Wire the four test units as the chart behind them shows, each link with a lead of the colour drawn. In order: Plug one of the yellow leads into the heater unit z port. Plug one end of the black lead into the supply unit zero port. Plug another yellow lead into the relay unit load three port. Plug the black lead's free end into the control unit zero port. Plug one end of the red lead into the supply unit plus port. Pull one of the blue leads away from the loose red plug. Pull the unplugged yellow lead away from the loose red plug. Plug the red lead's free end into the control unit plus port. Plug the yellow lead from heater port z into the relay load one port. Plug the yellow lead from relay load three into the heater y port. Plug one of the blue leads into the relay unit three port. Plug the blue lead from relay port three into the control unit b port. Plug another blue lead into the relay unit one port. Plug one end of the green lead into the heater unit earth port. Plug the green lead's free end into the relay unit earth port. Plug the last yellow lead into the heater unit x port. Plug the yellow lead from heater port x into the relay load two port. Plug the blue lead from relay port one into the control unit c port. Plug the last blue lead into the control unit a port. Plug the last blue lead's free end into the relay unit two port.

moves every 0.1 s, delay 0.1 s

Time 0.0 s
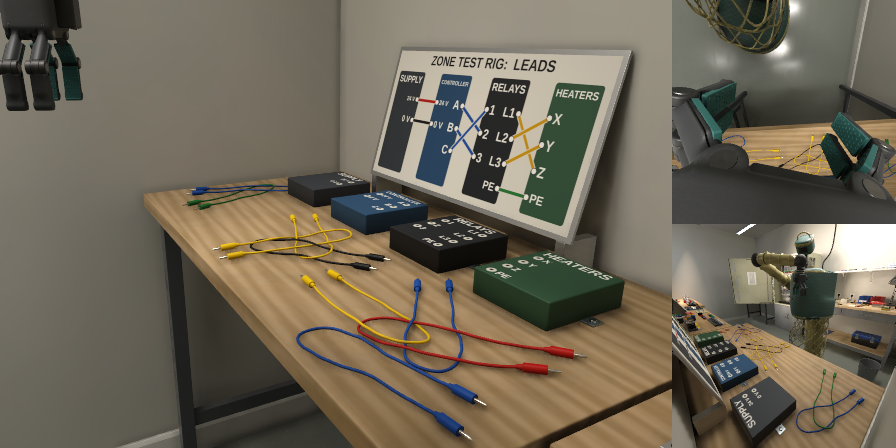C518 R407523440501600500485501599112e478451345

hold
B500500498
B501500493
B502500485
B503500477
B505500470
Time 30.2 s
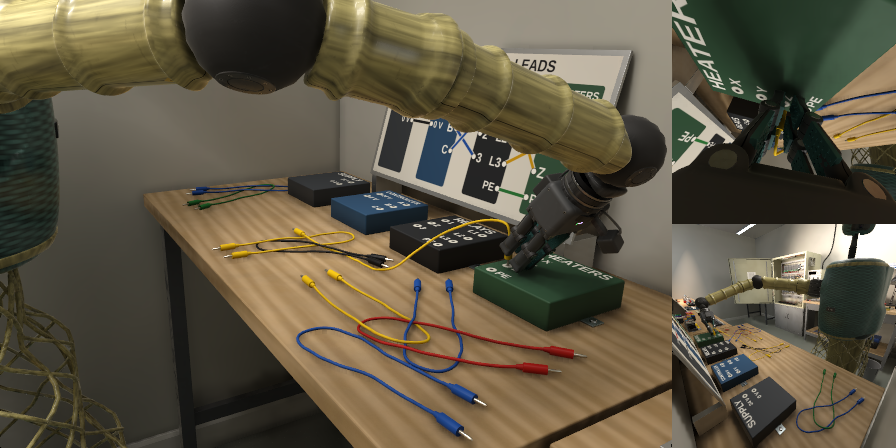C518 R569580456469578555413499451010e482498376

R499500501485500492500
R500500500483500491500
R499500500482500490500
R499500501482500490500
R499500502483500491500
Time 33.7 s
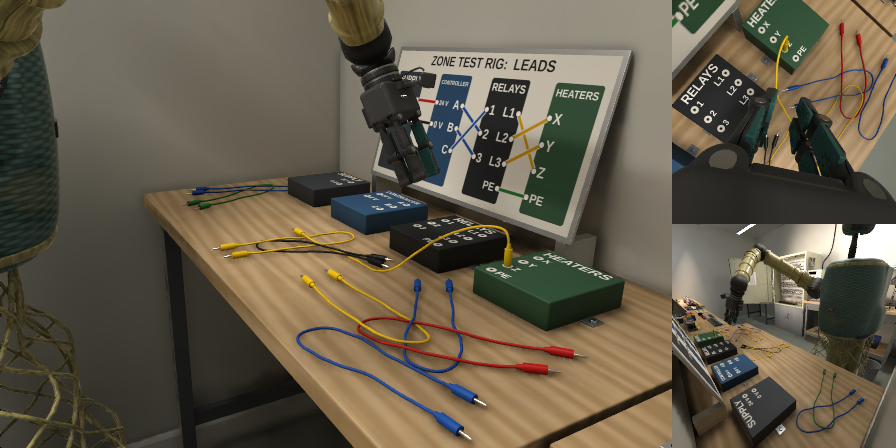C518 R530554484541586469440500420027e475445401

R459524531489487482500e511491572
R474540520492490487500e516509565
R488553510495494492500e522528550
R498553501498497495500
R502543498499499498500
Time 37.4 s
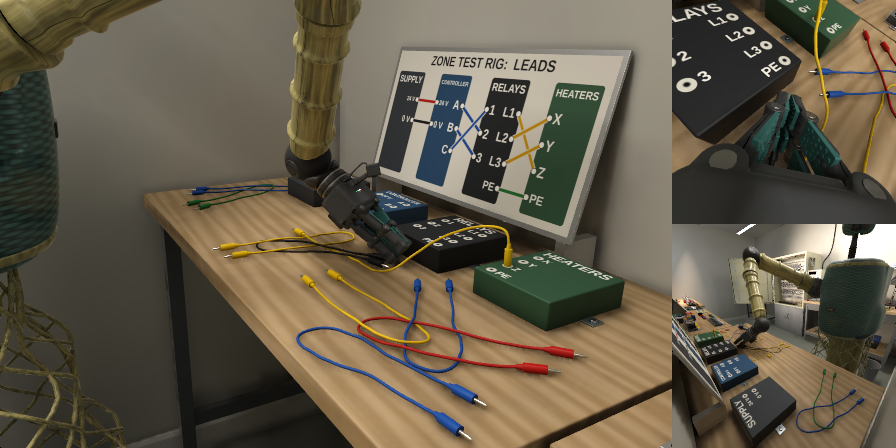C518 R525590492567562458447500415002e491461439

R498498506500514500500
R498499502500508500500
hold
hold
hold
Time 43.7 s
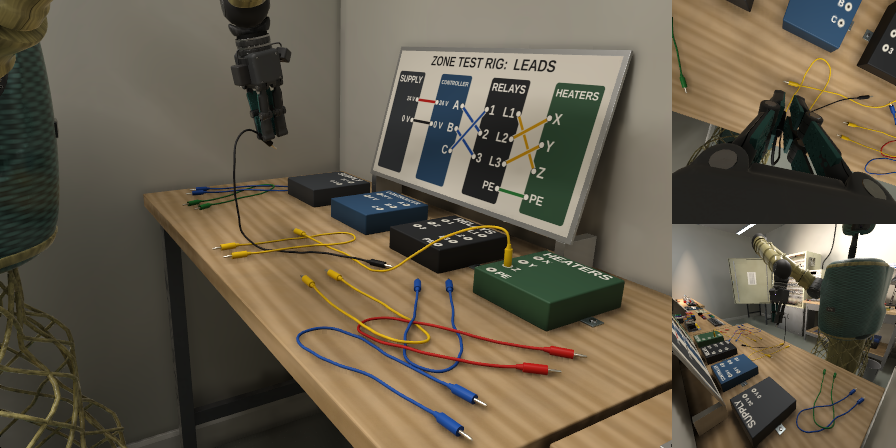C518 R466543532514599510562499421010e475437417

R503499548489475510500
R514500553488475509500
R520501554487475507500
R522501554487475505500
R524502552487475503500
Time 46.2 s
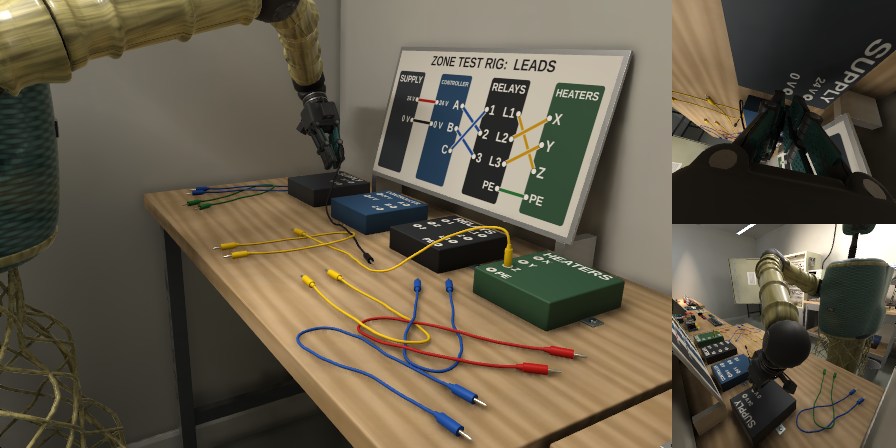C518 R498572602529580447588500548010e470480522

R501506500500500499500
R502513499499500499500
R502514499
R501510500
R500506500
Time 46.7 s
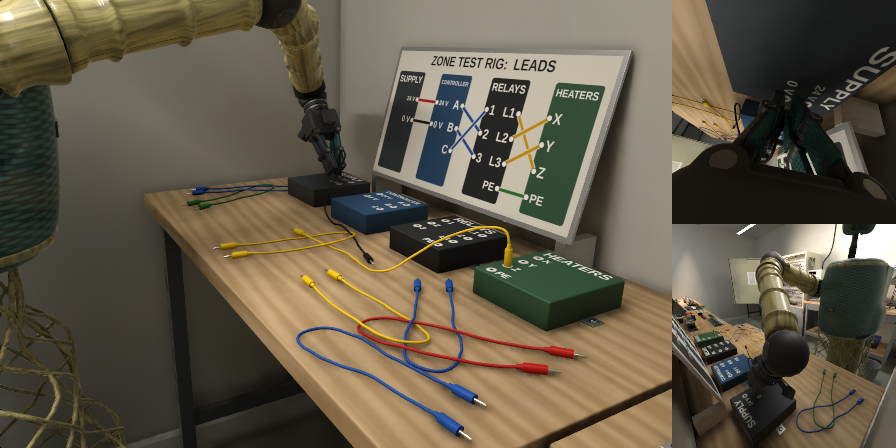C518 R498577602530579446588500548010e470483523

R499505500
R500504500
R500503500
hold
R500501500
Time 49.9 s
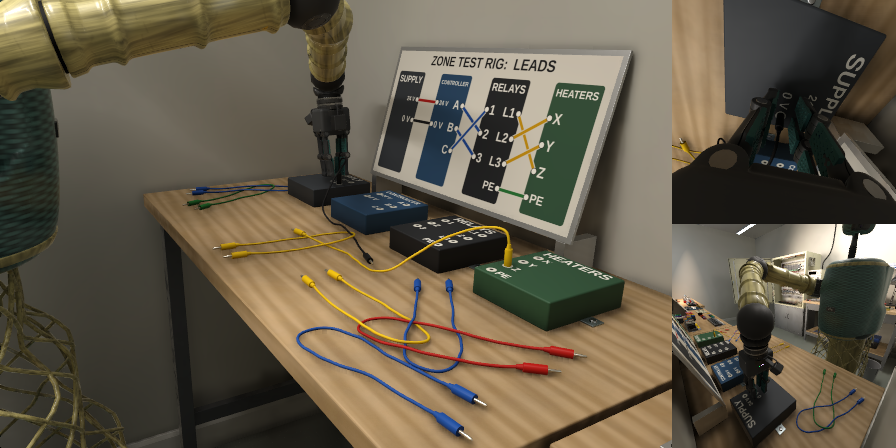C518 R498578603508599486588499548029e486483496

R488451496502496502500
R488447481504493502500
R487453468505489503500
R486470455505482505500
R484487447505476506500
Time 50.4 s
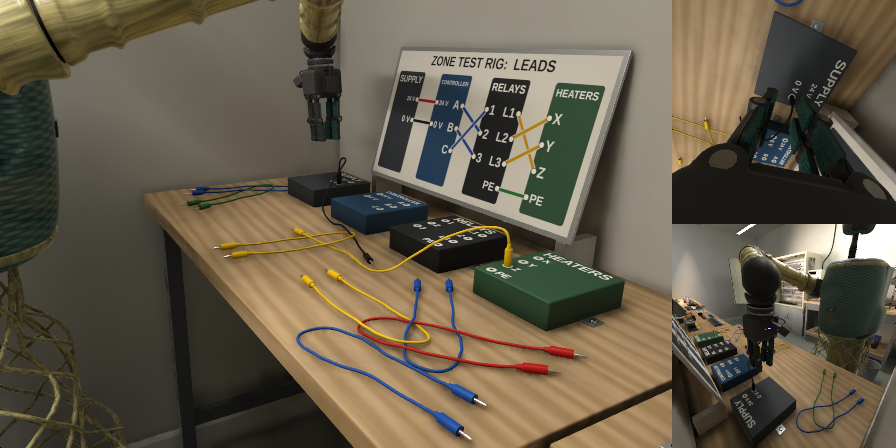C518 R492554597507599492582499557028e487469484

R484501444505473506500
R484508445504472506500
R483512446503472508500
R483513446503473509500
R484513445503473511500
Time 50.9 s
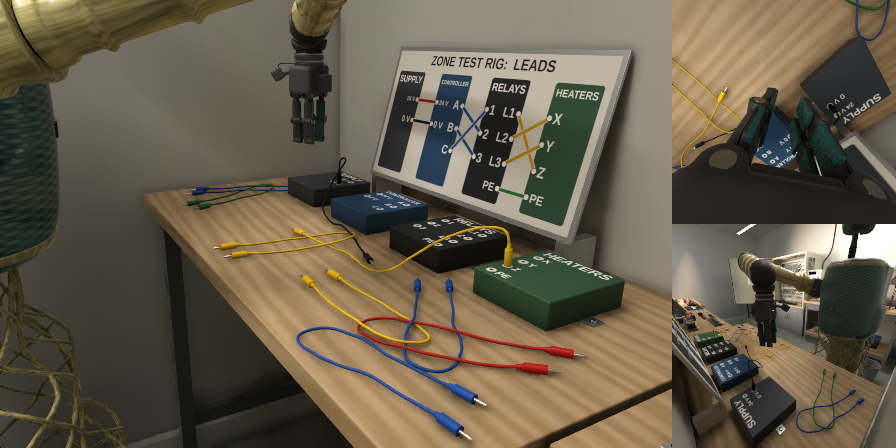C518 R483553568497600502546499589028e495472449

R484512444503474512500
R483513443502475514500
R481513442500477517500
R481514441499480520500
R482514440498484523500
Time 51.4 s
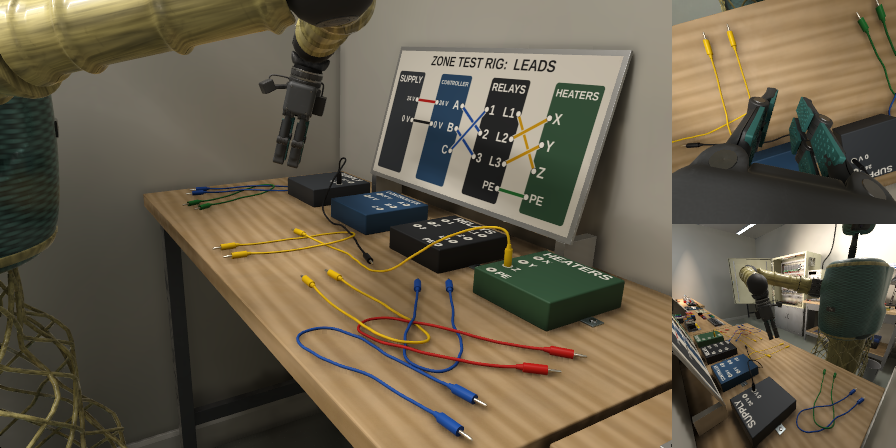C518 R474559538473596501501500600028e496485419

R481514440497489526500
R481516441495492527516
R481524446494493527500
R482534455495494524500
R487540473496495516500
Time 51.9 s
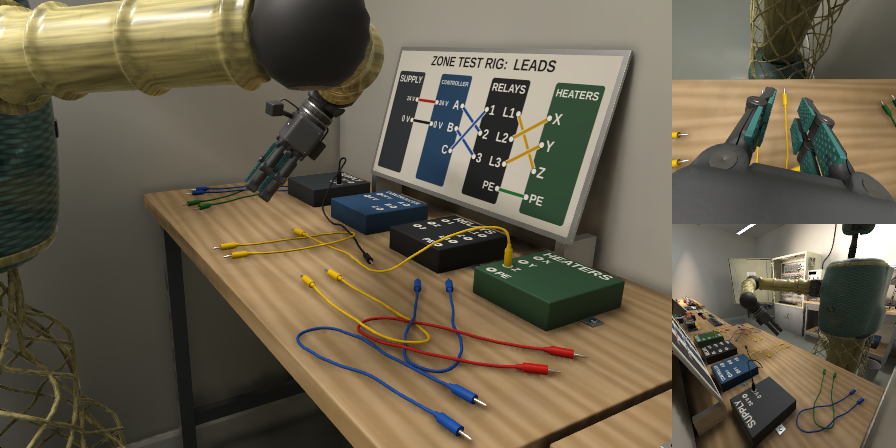C518 R464568507434574488481500598040e492502396

R492539489497496508500
R495529499498497503500
R497518501499498501500
R498509500
R499505500500500500500
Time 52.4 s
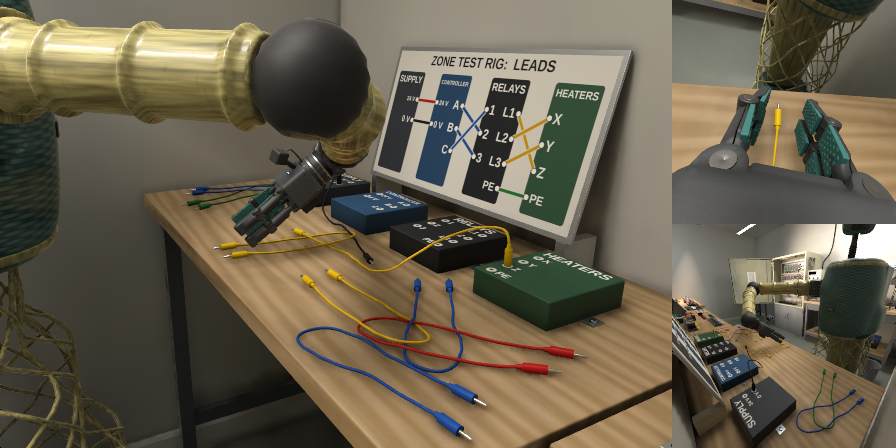C518 R459584500424562480475500597044e493512397

R500502500
hold
hold
R497502499500491500500e504504512
R495504498500483500484
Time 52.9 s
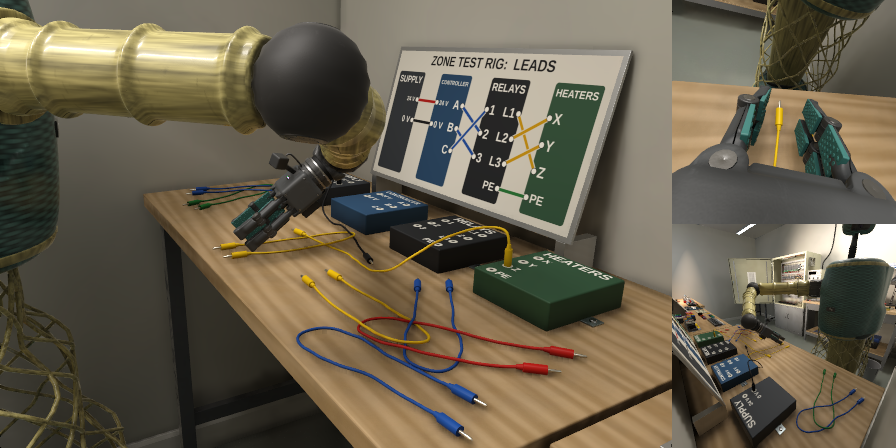C518 R459585500424562480475500597044e493512397

R495507499500487500500
R496507500500495500500
R495508499
R496507499
R497506500
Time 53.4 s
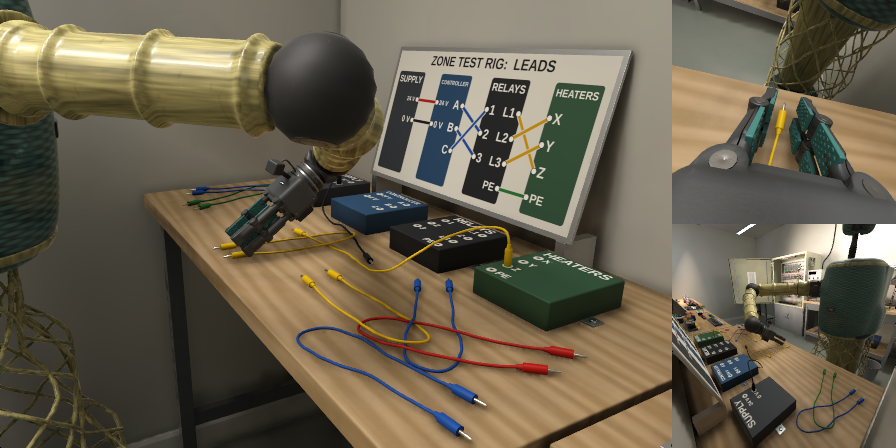C518 R457589499428562468459499591028e495515403

R497504500499500500491
R498503500
R499502500500500500500
R499502501
R499502501501500500490
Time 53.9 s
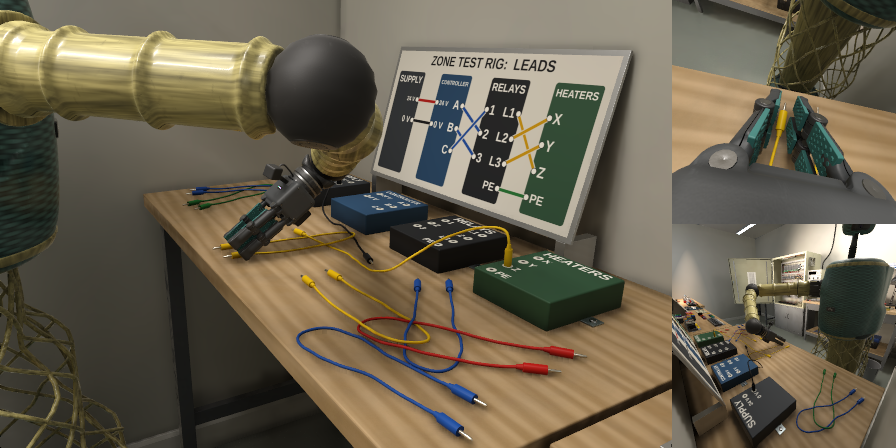C518 R456590498428561467459501591019e495515404

R499502501501500500480
hold
hold
hold
hold
R499489501
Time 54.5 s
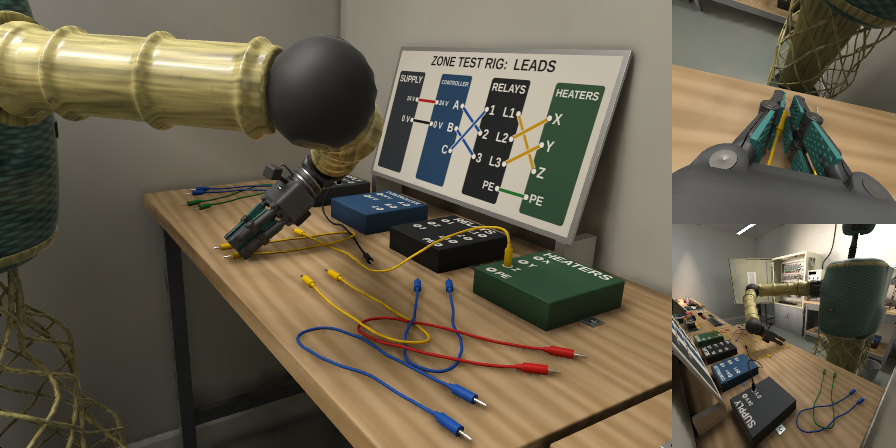C518 R456591499428562467459500591010e495515404

R499475500501500499500
R499457500502500496500
R501446499503499494500
R514444499505498489500
R529450498507498484500e491469480
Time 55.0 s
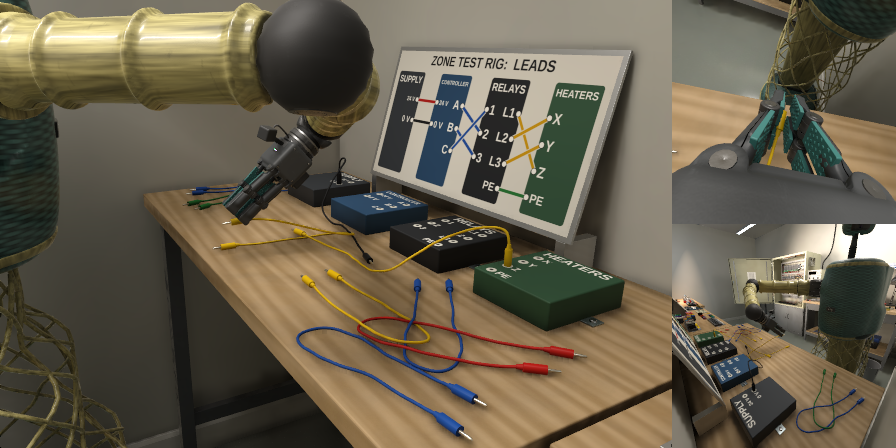C518 R457571498434568470458499591010e494506399

R545461496509498480500e489474477
R555471494511497477500e488480477
R561479493512497476500
R562483490512497475500
R562486487513497474500
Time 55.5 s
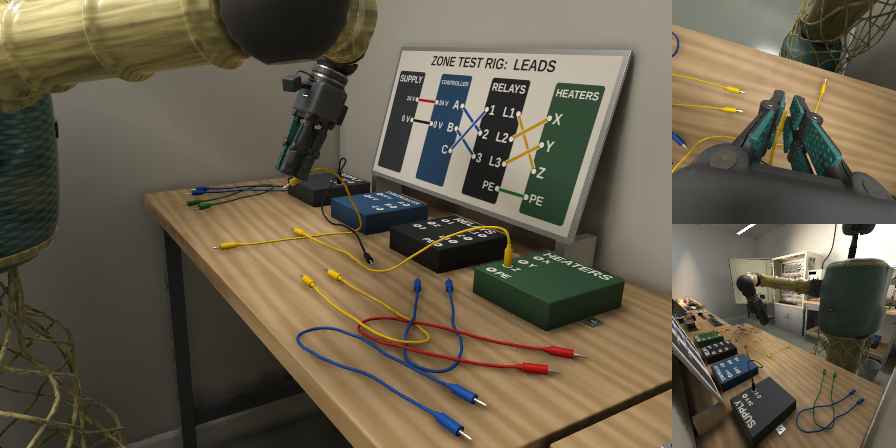C518 R484554495467593484454499589010e488493387

R563487486514497474500
R563488485514497475500
R564491487514497474500
R564500493514498474500e483514471
R565509500515498474500e487518478
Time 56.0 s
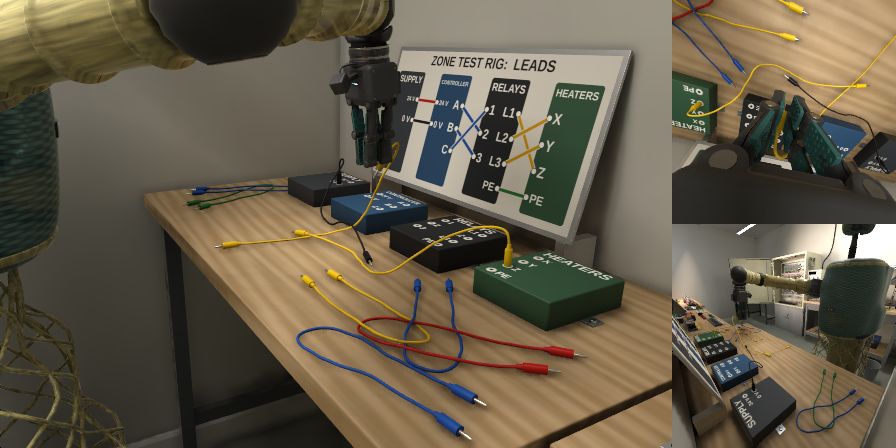C518 R518548488512599508449500586010e477492370

R564517503515497475500e489522481
R558522502515497475500e488522481
R538529499513498480500
R516534496509498487500
R502529497505499492500
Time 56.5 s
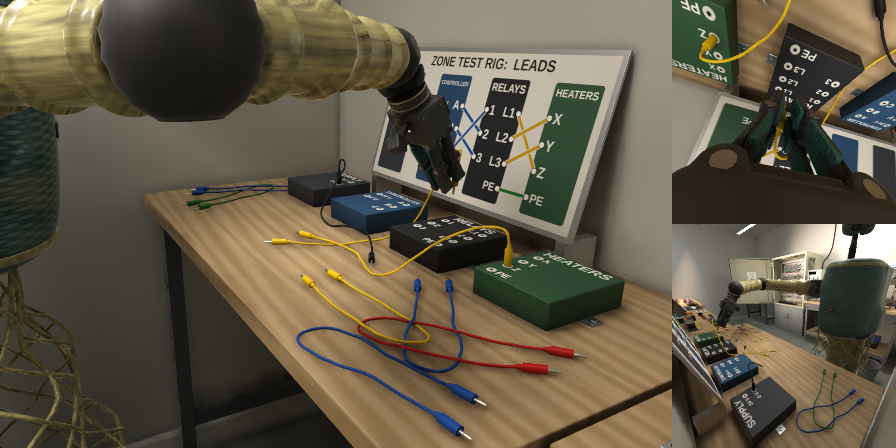C518 R546559488548582531445500584010e471503360

R497522498
R497518500501500499500
R498518500
R499515500
R500510500
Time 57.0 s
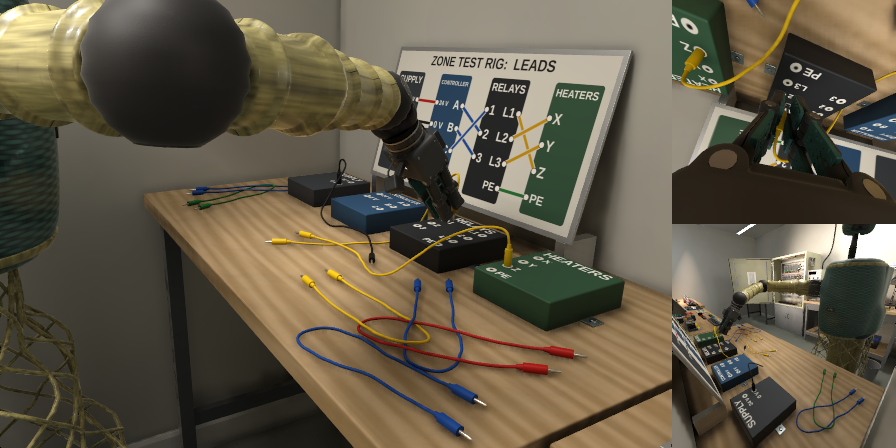C518 R545570487551579534445500583010e469507357

R500506501
R499503501
hold
hold
hold
R500507500500500499500
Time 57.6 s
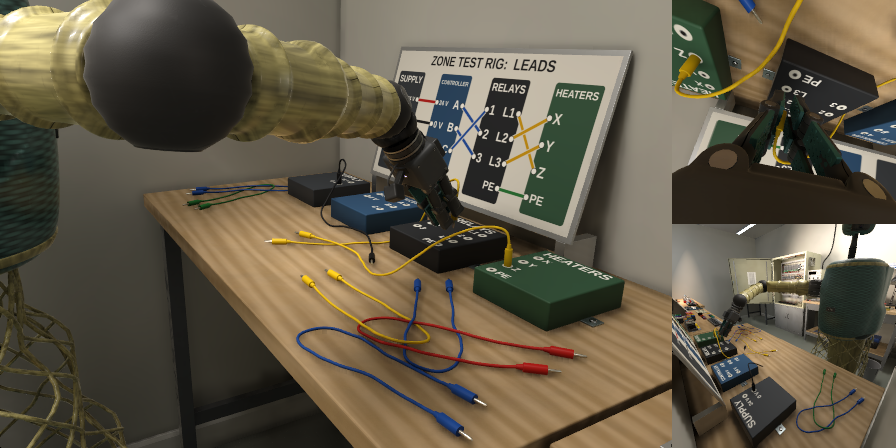C518 R545572487551579534445500583010e469508357

R501514499
R501514499
R500510500e500506499
R499507501
R499506501
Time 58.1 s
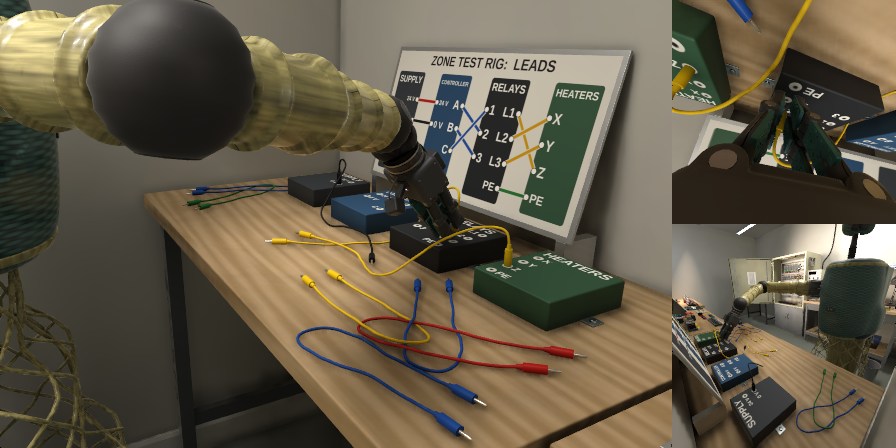C518 R546578487552578535445500583010e470509358

R499503501
R500503500
hold
hold
hold
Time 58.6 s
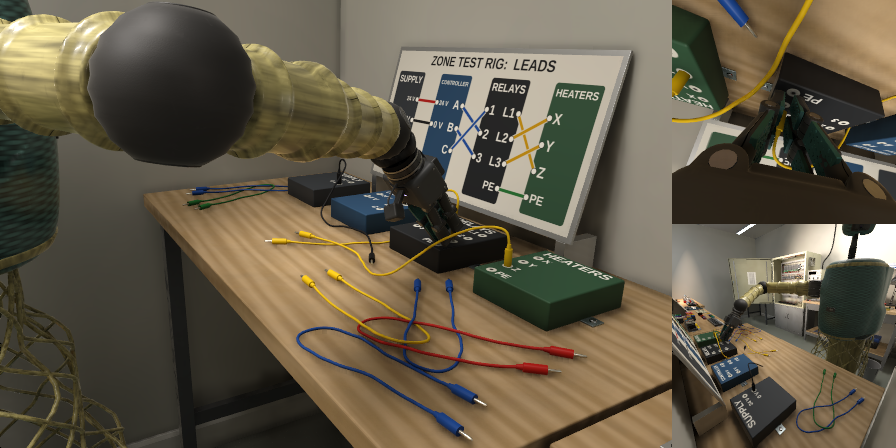C518 R546580487552578535445500583010e470510358

R500501500496500504500
R500502500493500509500
R500502501490500514500
R499501500489500516500
R499499501488500517500
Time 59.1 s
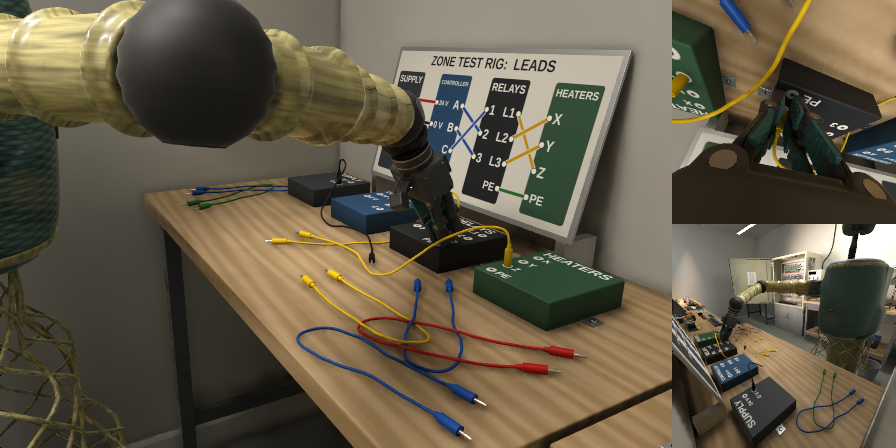C518 R546580487540588527444500583010e473508362

R500499501488500517500e519493528
R500500501489500516500
R500501501491500513500
R499505500494500508500
R499509500
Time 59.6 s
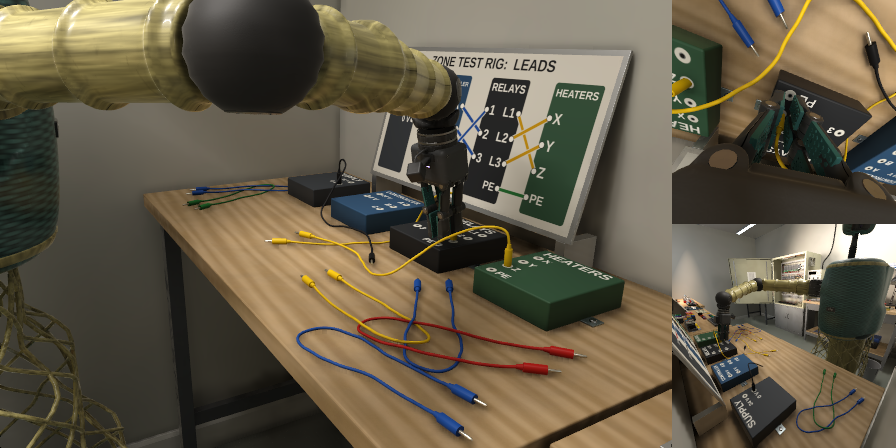C518 R546579487515598509444500583010e482503375

R499511499
R500511499500500501500
R500512499
hold
R500508499
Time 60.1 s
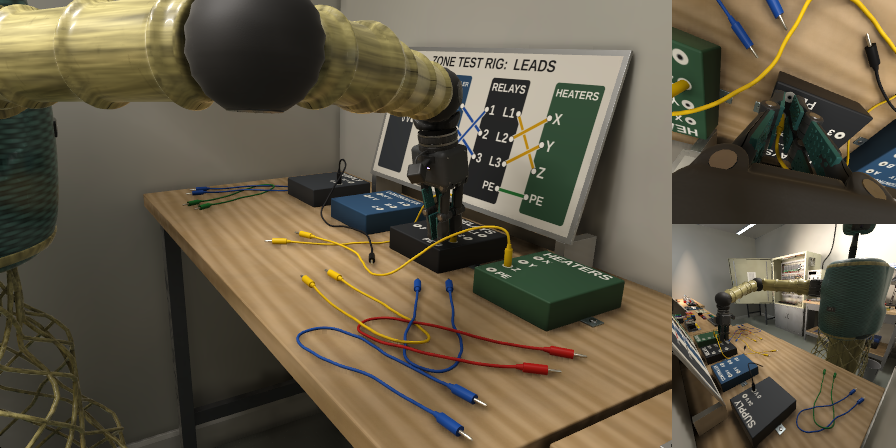C518 R546580487515598509444501583010e483503376

R500504500
R500503500
hold
hold
R500502500500500501510
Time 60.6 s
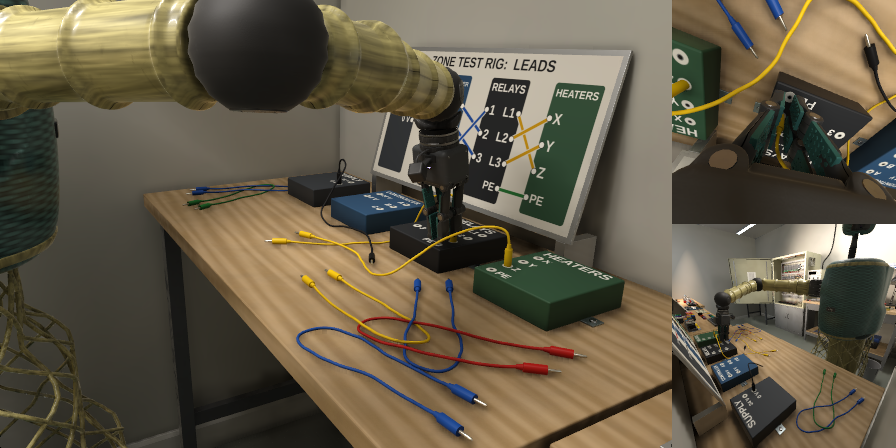C518 R546580487514599509444500583010e483503377

R500501500500500501508
R500499500
R498495500500500500507
R494487497
R490477494
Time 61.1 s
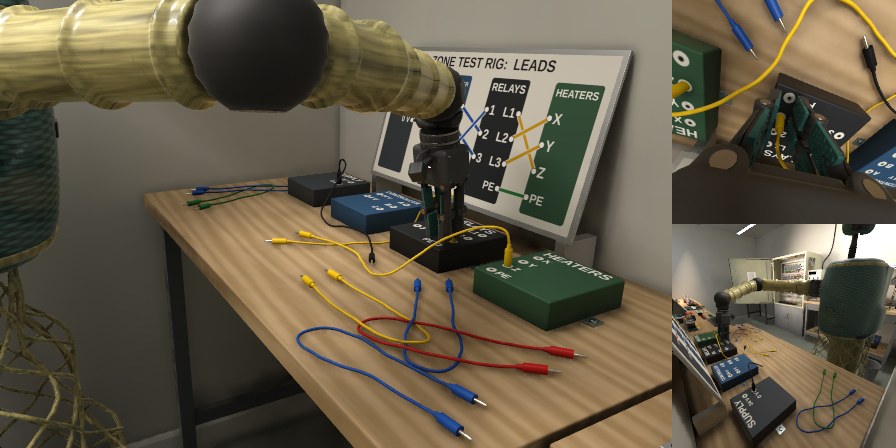C518 R545579487513599509444500583026e483503376

R487461494
R485449496499501500500e492487489
R487443500498505502500e496485496
R489447504498510504500
R492463506497517507500
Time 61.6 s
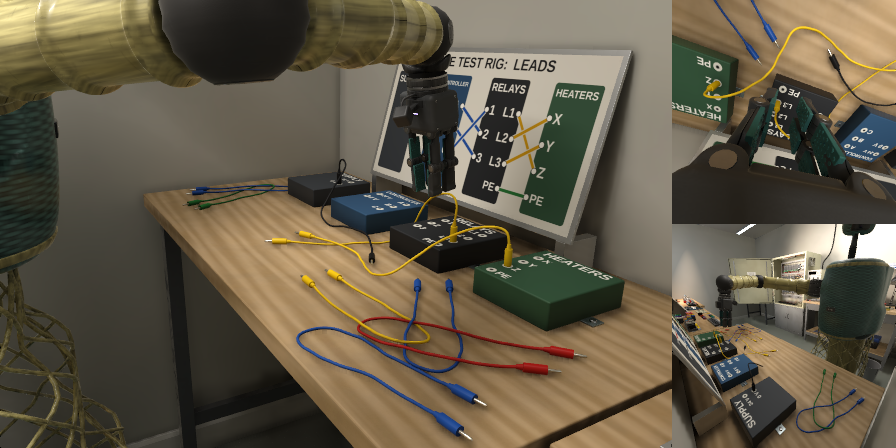C518 R539555485512599507449500586027e479497372

R493482505496524510500
R494495504496527511500
R495500503497527511500
R495501504498526512500
R494500504500526512500
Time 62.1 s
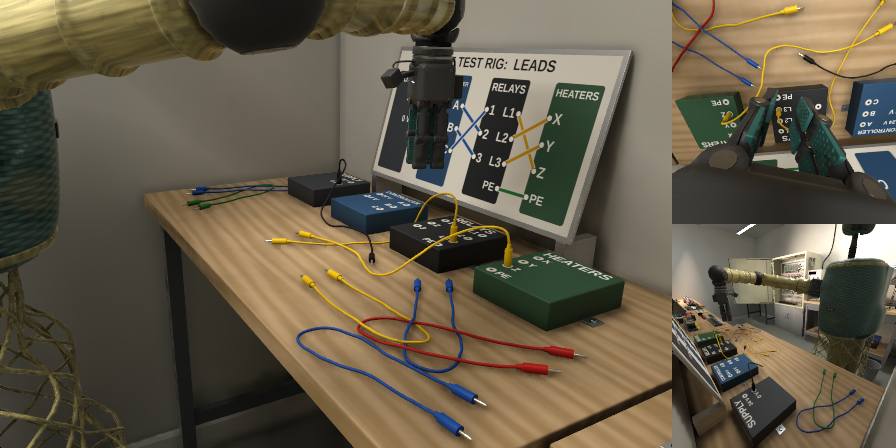C518 R536548486496600500492500600027e483491379

R494501504501527511500e502505502
R494501504502527511500e501506500
R495500504503526511500e499507496
R495499504504526510500
R495500504505527509500
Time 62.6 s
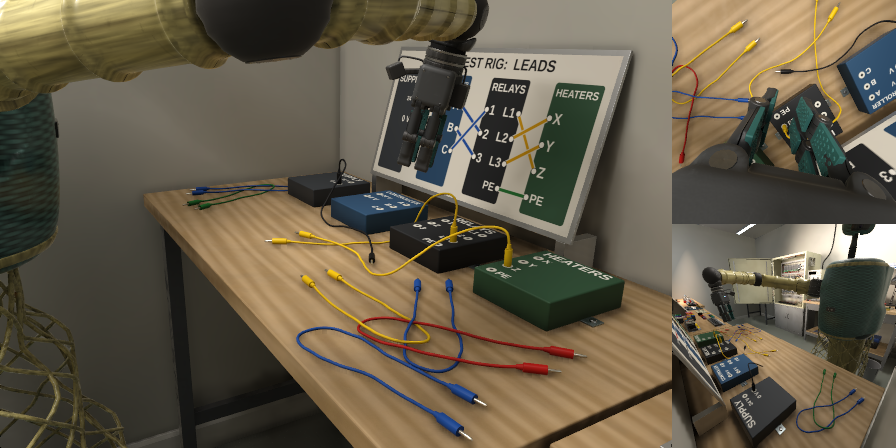C518 R533549489477597510540500591027e484493380

R495501504505527508500
R496501504504527505500
R496500504502528502500
R495500504498528499500
R496500503494527496500
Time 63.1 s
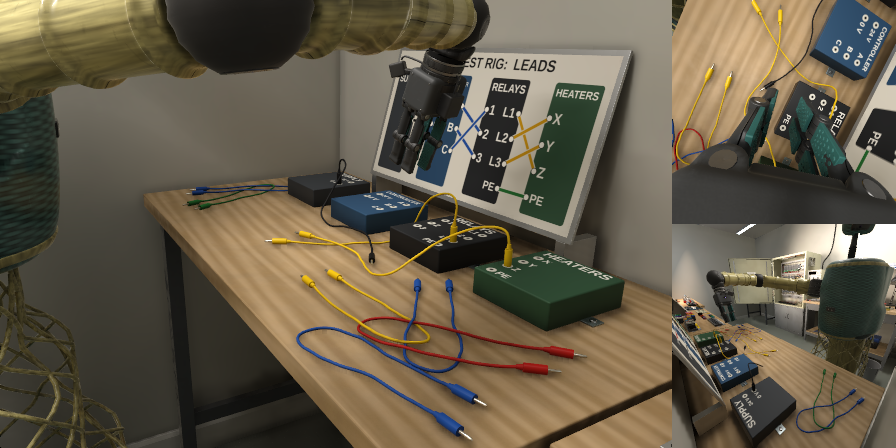C518 R531549491479594528581500559027e480495373

R497500503491526495500
R497500503489526496500
R496501502488526497500e505490511
R496501502487526498500
R496501502487526499500
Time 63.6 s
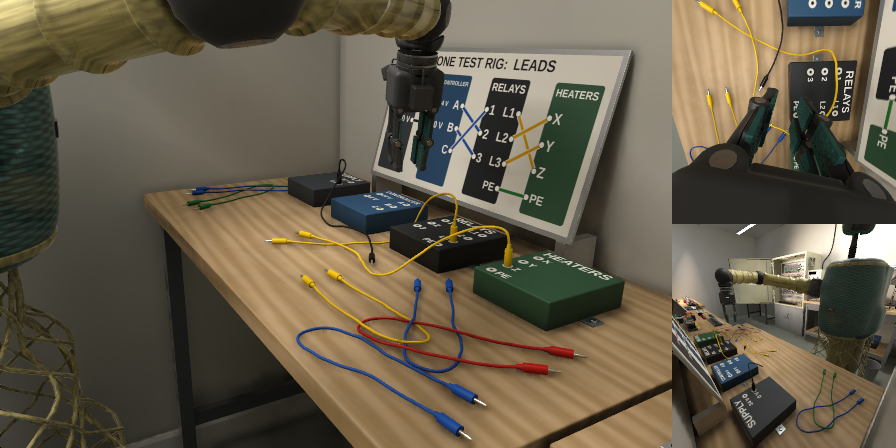C518 R529550492498599515599500514027e479489373

R496501502487526501500
R496501502487525502500
R496500502487525503500
R496500503487526504500
R496500503488526505500e510493525
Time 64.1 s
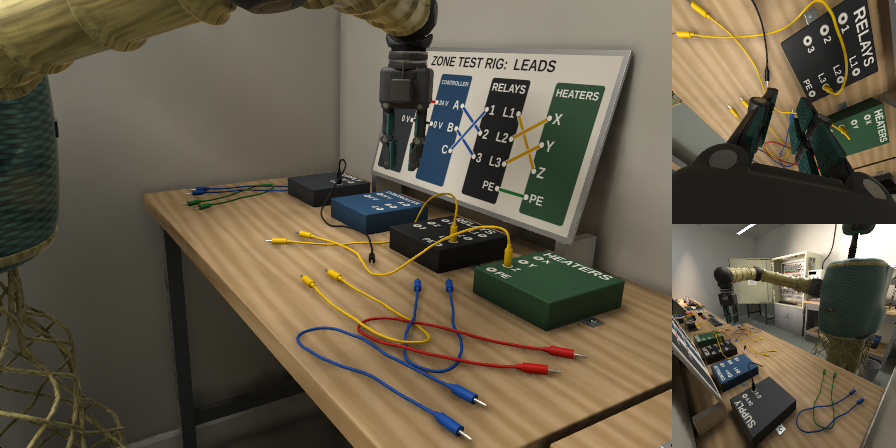C518 R527550492497600491594500466027e484482384

R496500502489526507500e509497522
R495501502489525508500
R495500503490525509500
R495500503491526509500
R495500502494527508500
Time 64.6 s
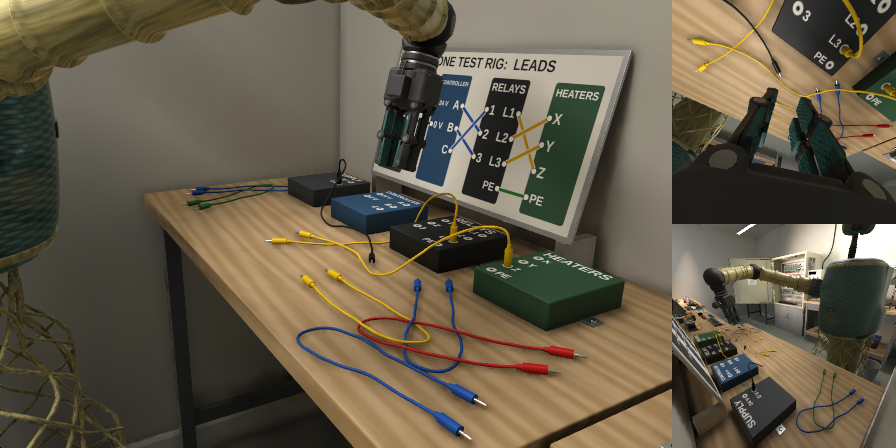C518 R525550494475594478567500426027e489479397

R495500503496527506500
R496500503499527501500
R496501504502527496500e494503482
R496500503503526491500e491502476
R497500502503525487500
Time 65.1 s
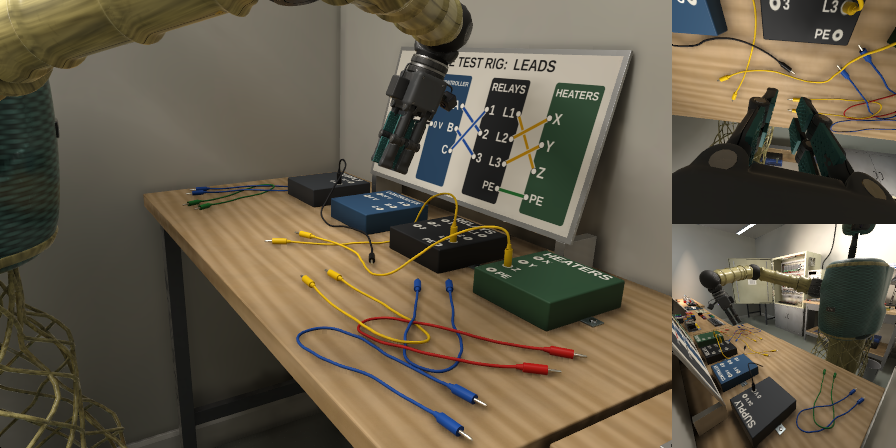C518 R523551495465593491523499403027e488480395

R498500503501525485500
R498500503500525485500
R498500503499524485500
R497501503497524485500
R497500503495524485500e497489501
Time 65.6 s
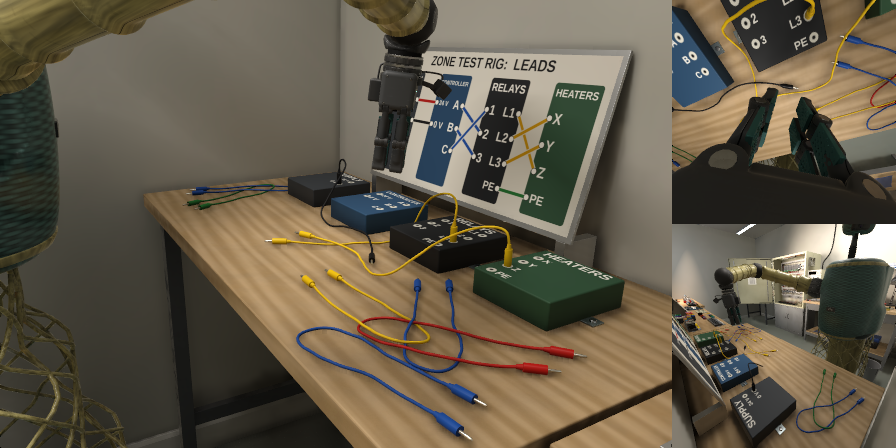C518 R522552496492600502477500403027e483476385

R498500503494524486500
R498501502493524486500
R497500501492524487500
R497500501490524488500
R497500502489524489500
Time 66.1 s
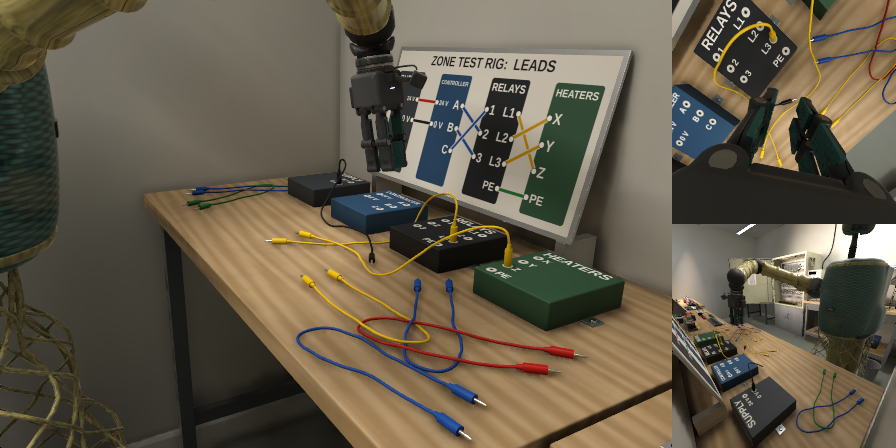C518 R521552497516598487436500423027e482468390

R497500502488525490500e508484537
R497500501487525491500
R496501501486524492500
R496501502486524493500
R496500502485524495500e504484551
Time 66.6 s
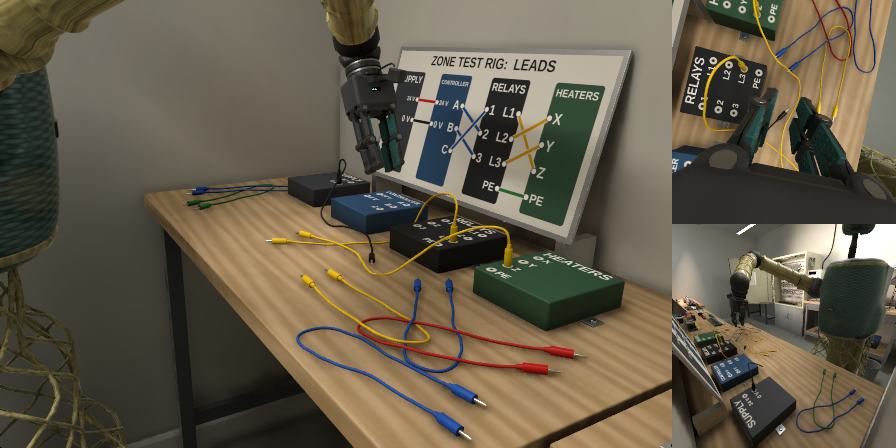C518 R519552497520587456409500459027e486459410

R496503501484524497500e497473561
R495515501485524497500e495474568
R495528501486522498500e496485569
R497545499490515499500e499498562
R499556498495507500500e506515542
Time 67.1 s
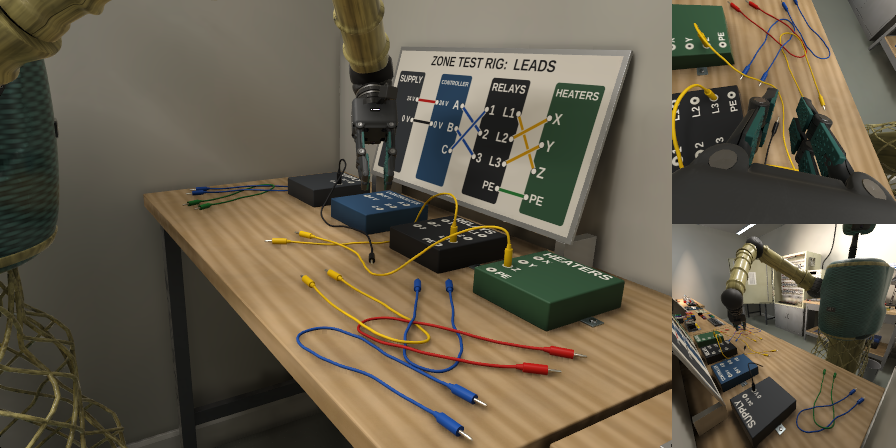C518 R517561498500571429400500500027e486449442

R499553497499502500500
R499544497
R499530498
R499519499
R499508500
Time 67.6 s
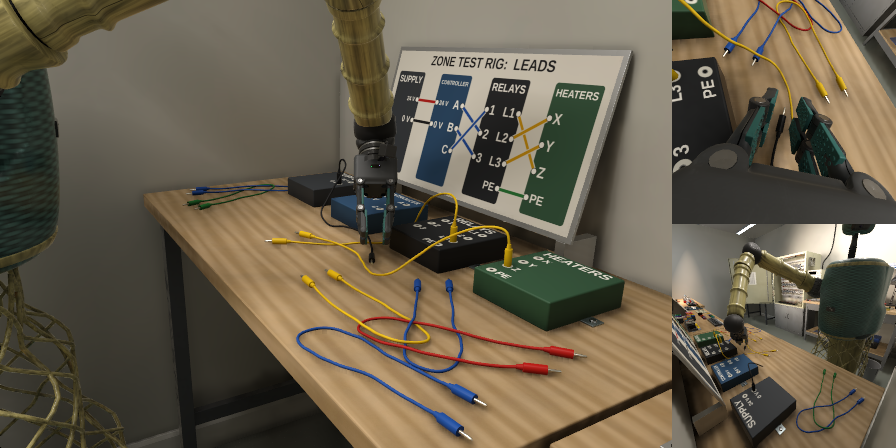C518 R517584496498569428400500504027e490459456

hold
hold
R498505501500501500500e498499508
R498510502e497499515
R498511501500501500500e498500513
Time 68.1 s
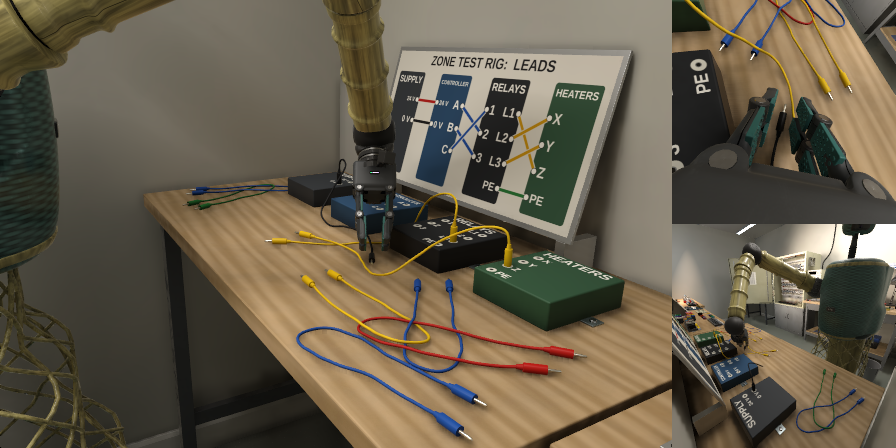C518 R516587496497569428400500504027e490460457

R498508499e499500507
R498506498e500500504
R499504498e500500502
R500503499e500500501
Re500501500
